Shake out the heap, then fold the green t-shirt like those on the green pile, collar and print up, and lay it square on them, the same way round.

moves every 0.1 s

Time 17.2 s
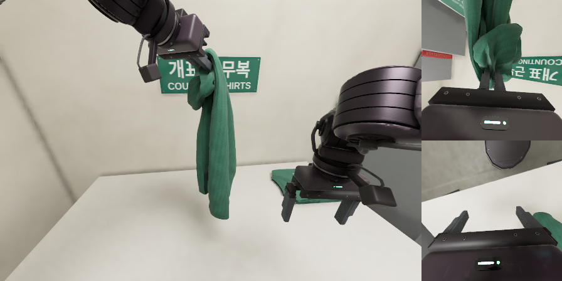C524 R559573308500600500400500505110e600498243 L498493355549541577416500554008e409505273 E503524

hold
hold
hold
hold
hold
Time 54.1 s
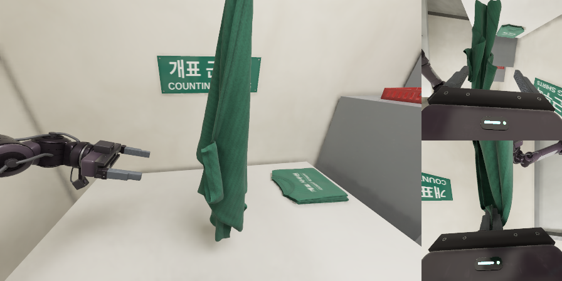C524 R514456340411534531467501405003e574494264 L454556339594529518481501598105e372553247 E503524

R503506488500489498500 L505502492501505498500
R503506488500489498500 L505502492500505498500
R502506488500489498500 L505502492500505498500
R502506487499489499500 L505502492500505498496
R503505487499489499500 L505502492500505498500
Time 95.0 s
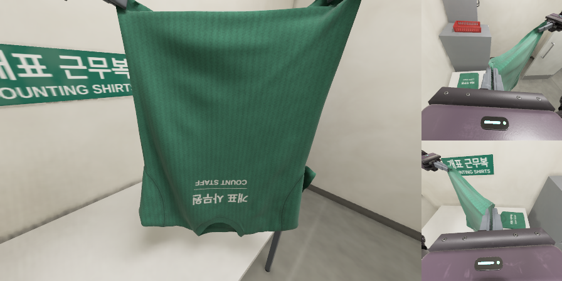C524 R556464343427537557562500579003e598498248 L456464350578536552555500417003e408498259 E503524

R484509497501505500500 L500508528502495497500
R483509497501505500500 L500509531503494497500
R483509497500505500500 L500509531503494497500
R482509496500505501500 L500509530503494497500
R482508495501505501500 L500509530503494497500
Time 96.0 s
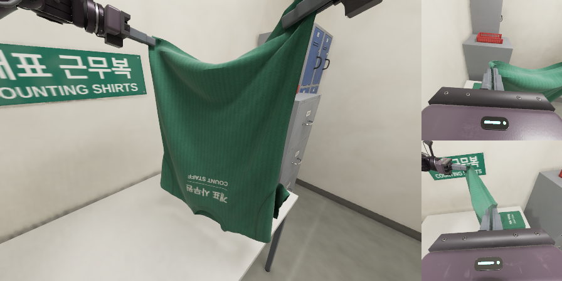C524 R537475341440536571576500565003e608507250 L456475386568522570571501430003e407508275 E503524

R482508495501504501500 L500508530503494497500
R483509496501505500500 L499509530503494497500
R483510497500505500500 L500509530504494497500
R482509496500505500500 L500509530503494497500
R483508496500505500500 L499509529503494497500
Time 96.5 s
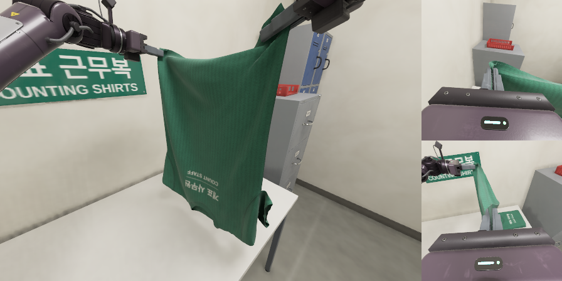C524 R527480340447535577582500557003e607506251 L456480404561514578579500439003e413513284 E503524

R487507496500504500500 L500507523503495497500
R491505497501502500500 L500504515502497498500
R496501497501501500500 L500501506501498499500
R500500497
hold
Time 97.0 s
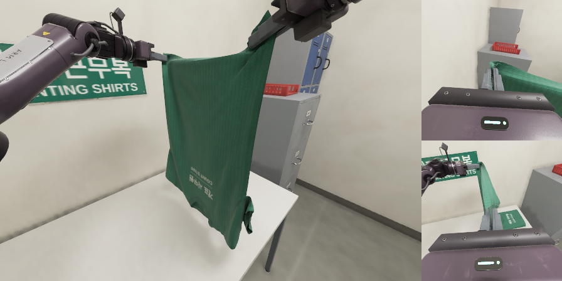C524 R522483339450534580585500553003e606505251 L456482412557511582582500443003e416515288 E503524

R500499498 L500499498
hold
hold
hold
hold
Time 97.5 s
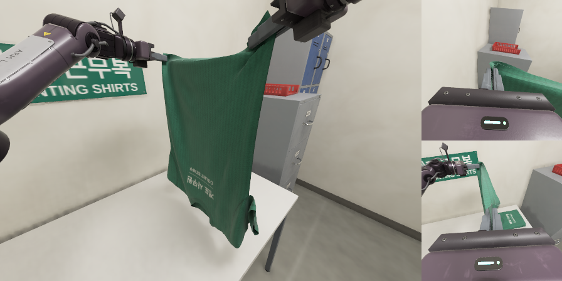C524 R522483339450534580585500553003e606505252 L456482413557511582582500443003e416515288 E503524

L501499497
hold
L500499497
hold
hold
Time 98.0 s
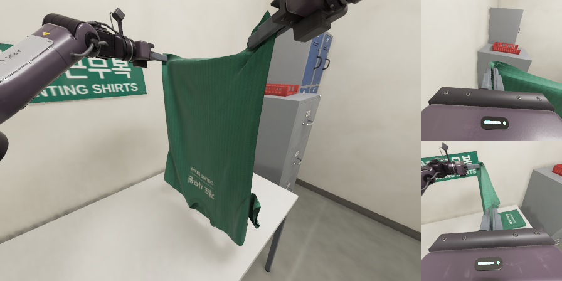C524 R522482339450534580585500553003e606505252 L456482412557510582582500443003e416515288 E503524

hold
E500502
E510517
E527544
E545571
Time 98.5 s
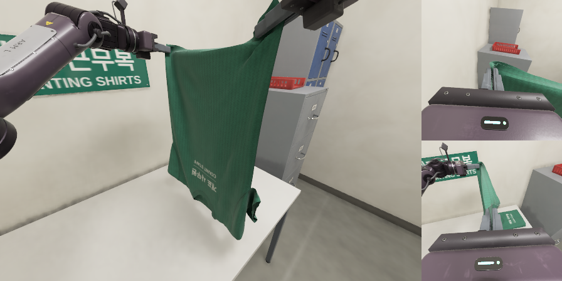C528 R527481338453534582587500550003e607504248 L463481415560510579580500440003e419514292 E505528

E553584
E547575
E530548
hold
hold
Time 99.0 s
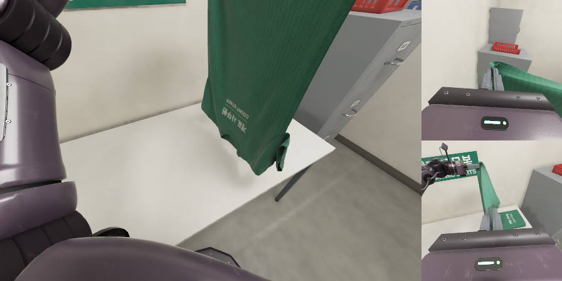C547 R550474334472534590595500530003e608497229 L504474422576510564565500424003e434507312 E518548

hold
hold
hold
hold
hold
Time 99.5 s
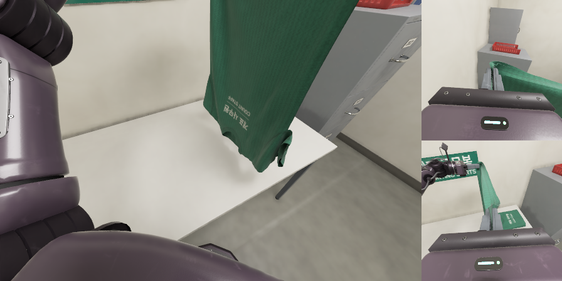C548 R550474334472534590596500529003e608497228 L505474423576510564564500423003e435507312 E518548

hold
hold
hold
hold
hold
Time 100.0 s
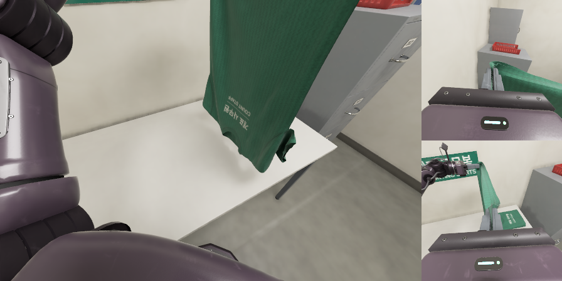C548 R550474334472534590596500529003e608497228 L505474423576510564564500423003e435507312 E518548

hold
hold
hold
hold
hold
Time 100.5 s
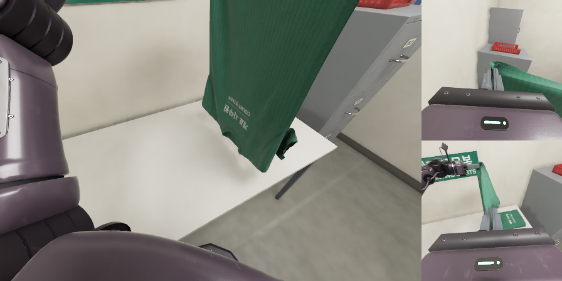C548 R550474334472534590596500529003e608497228 L505474423576510564564500423003e435507312 E518548

hold
hold
hold
hold
hold
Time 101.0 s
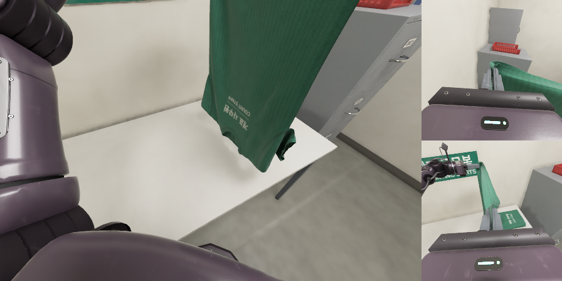C548 R550474334472534590596500529003e608497228 L505474423576510564564500423003e435507312 E518548

hold
hold
hold
hold
hold
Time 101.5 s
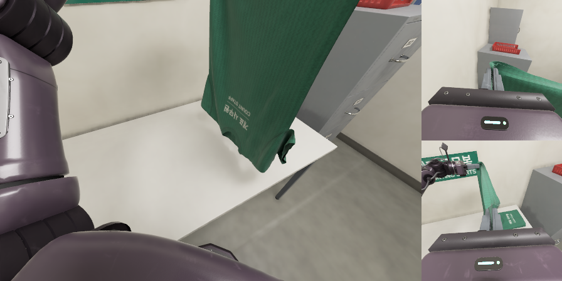C548 R550474334472534590596500529003e608497228 L505474423576510564564500423003e435507312 E518548

hold
hold
hold
hold
hold
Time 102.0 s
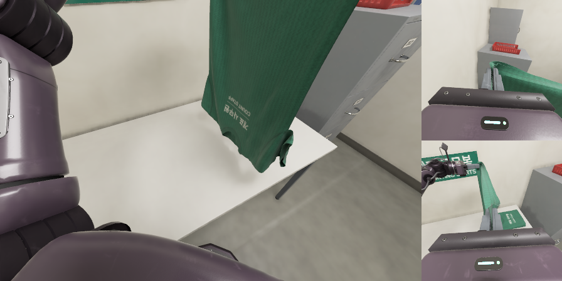C548 R550474334472534590596500529003e608497228 L505474423576510564564500423003e435507312 E518548

hold
hold
hold
hold
hold
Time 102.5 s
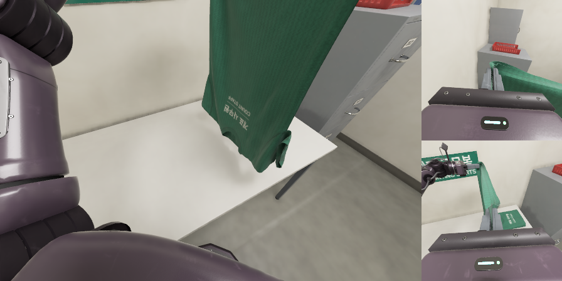C548 R550474334472534590596500529003e608497228 L505474423576510564564500423003e435507312 E518548

hold
hold
hold
hold
hold
hold
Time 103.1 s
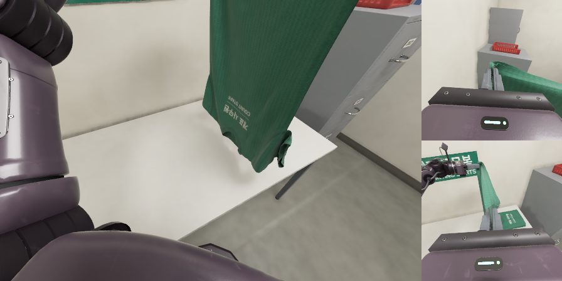C548 R550474334472534590596500529003e608497228 L505474423576510564564500423003e435507312 E518548

hold
hold
hold
R499505498 L499505497500501501500
R498512497499498500500 L498512496500501502500
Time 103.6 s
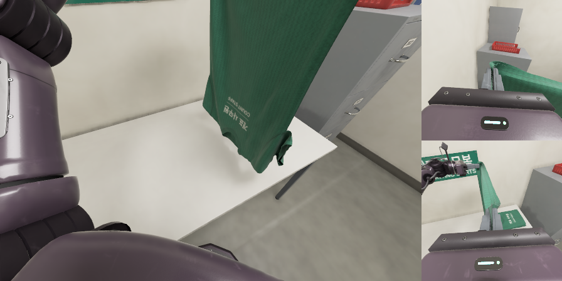C548 R550476334472534590595500530003e609497228 L505476422577511563564500423003e434507313 E518548

R497519496499497500500 L497519497500502503500
R495524496499496500500 L495524496500503505500
R493525495499495500500 L493526495500503505500
R491524493498494499500 L490524493500503505500
R488523492498494499500e507509498 L487523492501503505500
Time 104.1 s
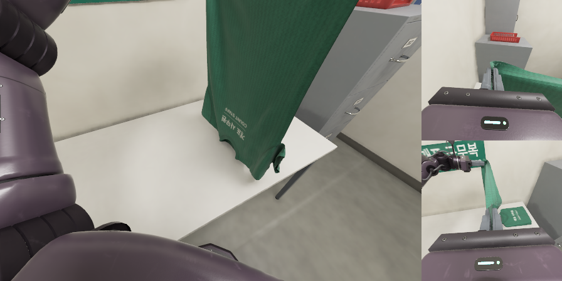C548 R546489332464537586592500538003e615504228 L501489420578518559559506420003e425511312 E518548

R485522491499494499500 L485521491501504504500
R484520490499494499500 L484520490500504504500
R483519490498494499500 L483518489500503504500
R483518489498495499500 L482517489500503504500
R482517489499495499500 L481517489500503504500
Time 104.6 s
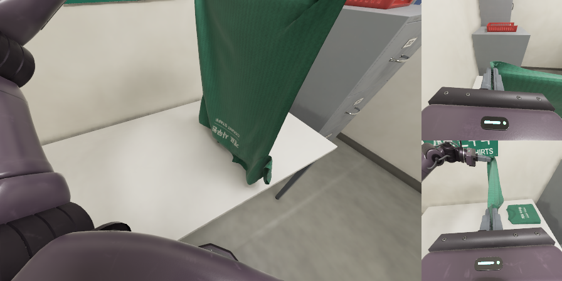C548 R537500327456540581588499548003e618508227 L492500416580524554553511416003e414515309 E518548

R481516489499494500500 L481517489501503504500
R481516488499494500500 L481516489501503504500
R481516488499495499500 L482515489500503504500
R482516489499495499500 L481515488500502504500
R481516489499495499500 L481515488501503504500
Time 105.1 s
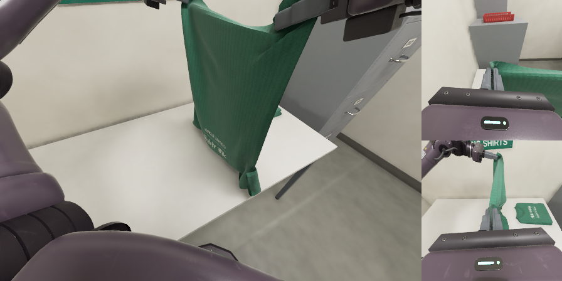C548 R526510322449542575583499556003e619509229 L481510410581529551548515414003e405519305 E518548

R481516488499495499500 L481516489500503504500
R482516488498495499500e499499504 L482516489500503504500
R483517489498494500500e500500503 L482516489501503504500
R483518489499494500500 L483518489501503504500
R484519489499494499500 L484518489500503504500
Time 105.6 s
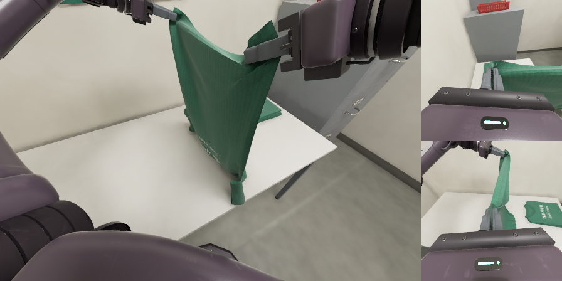C548 R516520317442544568576500565003e619510231 L471520405582535546542519411003e398523300 E518548

R485520490499494499500 L485520490500503505500
R487521491499494499500 L487521491500503505500
R489523492499494499500 L490523492500504505500
R492525493498494499500 L492524494501504505500
R495525494498495499500 L496526496502503505500
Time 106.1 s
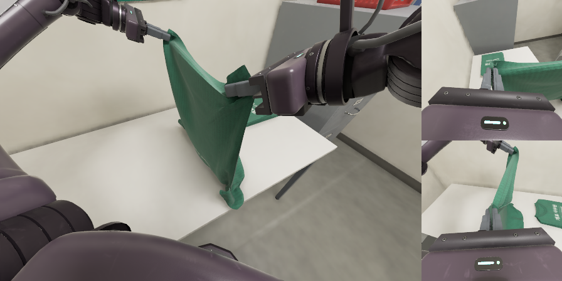C548 R509533313436547560569500573003e619513236 L464533402581542541534524409003e394526297 E518548

R497526496 L498526496502502505500
R499526497499499499500e501505505 L498526497502502505500
R499525497499499499500e500504504 L498524497503502504500
R500521497499499499500 L499520497502501503500
R501515498 L500514498501501502500
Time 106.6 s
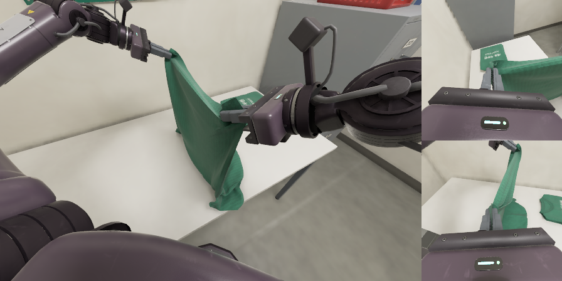C548 R508546313435550558567500574003e620515238 L463546401579546540529529409003e392530296 E518548

R501507498 L501506498
L501501498
hold
hold
hold
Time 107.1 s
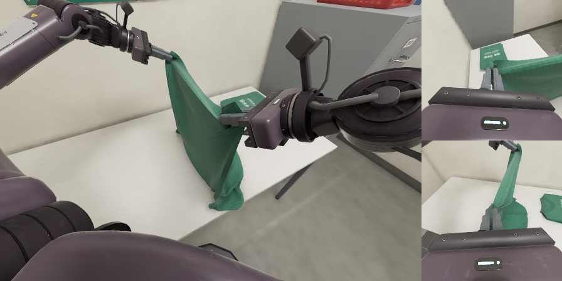C548 R508547313435550558567500574003e621516238 L463548401579547540528530409003e391530296 E518548

hold
L501498500
R502499499 L502498500
hold
hold
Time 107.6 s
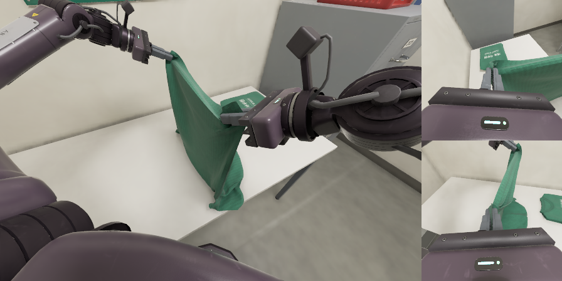C548 R509547313435550558567500574003e621516238 L464547401579547540528530409003e392530297 E518548

hold
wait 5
R505493500500501500500 L505493501500499499500
R510486503501503500500 L510486503500498498500
R516479506502505501500 L516478505500497496500e508491506
R520474507502506501500 L520473508499496495500
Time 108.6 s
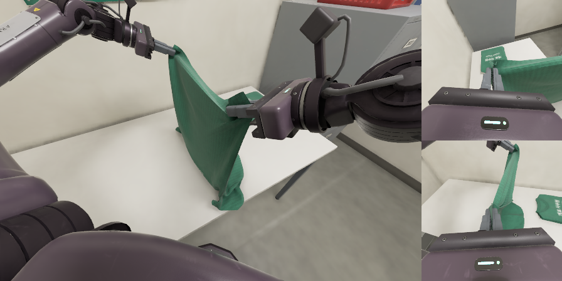C548 R512542315438548561570500571003e622516235 L468542403580544542532528410003e394528298 E518548

R522471508501507501500 L522471508499496494500
R521471509502507501500 L521471508499495494500
R520471509502507501500 L520471509499495494500
R521472509502507501500e499495492 L520470509500496493500
R521472509502507502500e499495492 L521471509499496494500
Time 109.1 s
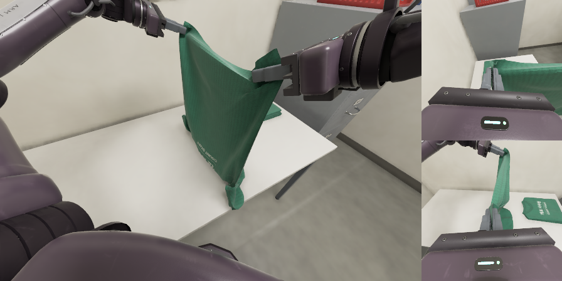C548 R524527321446545571579499561003e622515230 L479527409581535547542522412003e400524303 E518548

R521472508502507502500 L521471508499495494500
R521471508502507501500 L522471508500495494500
R521471508502508501500 L521471508499496494500
R521472509502508501500 L520471509499496494500
R521472509502507501500 L520471509500495494500
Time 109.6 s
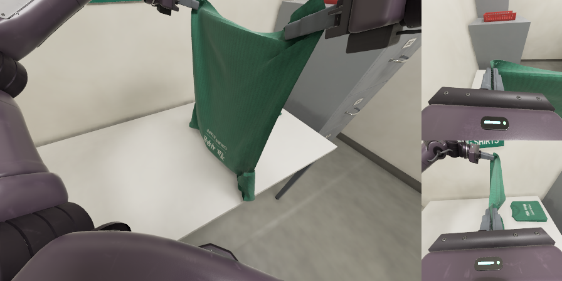C548 R535511327455541579587499550003e620512228 L490511415580528553551514415003e409519308 E518548

R521471508502507501500 L520471508499495493500
R521471507502507501500 L520471508499496493500
R521471508502507501500e494491499 L520471508500496494500
R520472508502507501500e493490499 L520472508499495494500
R516478506502506501500e495492501 L516477506499496495500
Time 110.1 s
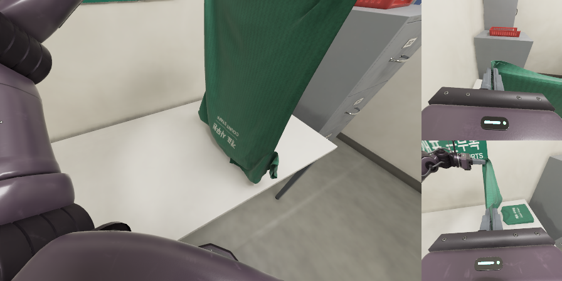C548 R546495332465537586593500538003e617507227 L501495421578519559559505420003e421514313 E518548

R511484504502504501500e497495501 L511483503500497497500
R506491501501502500500 L505491501
L501496499
hold
hold
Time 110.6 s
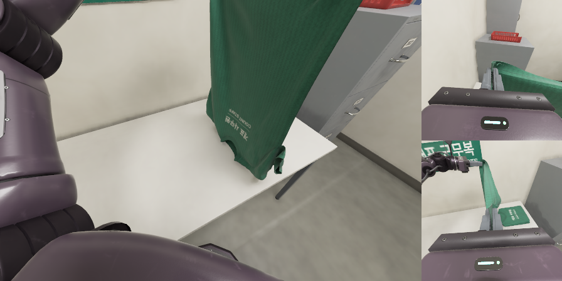C548 R550491334468536588594500534003e616506227 L505491422577517561561504421003e425513313 E518548

hold
hold
L499500498
R499500498
hold
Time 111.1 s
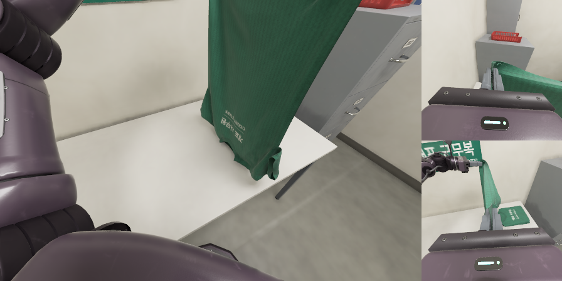C548 R549492334468536588594500534003e616506227 L504491422577517561561504421003e425513313 E518548

hold
hold
hold
hold
hold
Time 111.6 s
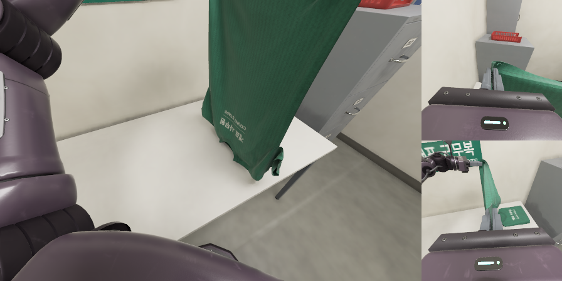C548 R549492334468536588594500534003e616506227 L504491422577517561561504421003e425513313 E518548

hold
hold
hold
hold
hold
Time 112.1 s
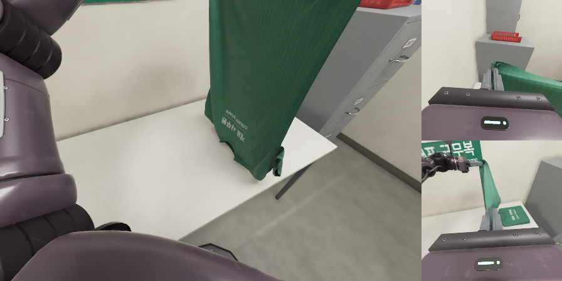C548 R549492334468536588594500534003e616506227 L504491422577517561561504421003e425513313 E518548

R499499497 L498499497
R492499494500498500500 L491499494
R482500489499495500500 L483500489500501501500
R472502484498491499500 L472501484
R464503481498488499500 L464503481500500502500
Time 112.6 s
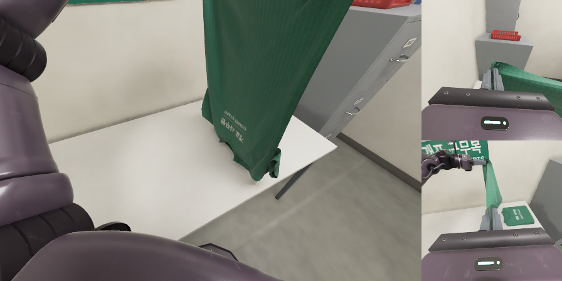C548 R542492330461538584591500542003e615505227 L497492418578518560561504421003e417514310 E518548

R462505480498487499500 L461505480500500503500
R462507479498487498500 L462507480500501503500
R464510480498488499500 L464510480500501503500
R465513480498488499500 L465514480501500503500
R467517481498489499500e498500507 L466517481500500503500
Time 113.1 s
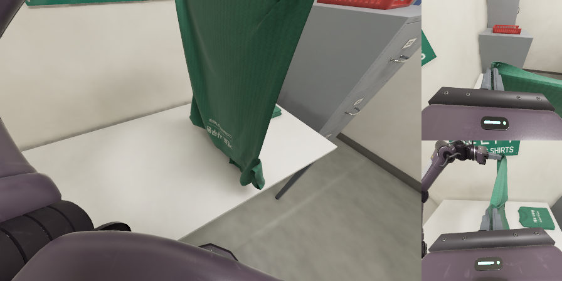C548 R521497320444542572579500562003e615505232 L476497408577521560560508421003e400520301 E518548

R469519482498490499500e499501506 L468519483500501502500
R476516485499491499500 L476516486500501502500
R484512489499494500500 L484513490
R493507494500497500500 L494506494
L499502497500500501500
